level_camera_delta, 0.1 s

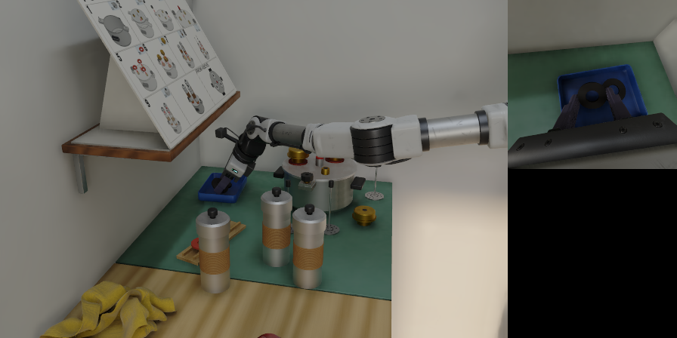R -96 598 1344, -51 80 31, 22 -22 95, 49. Base. Camera 633, 0 38 92, 100 1 0

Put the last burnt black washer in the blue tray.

R500500500500500500491 B500500500
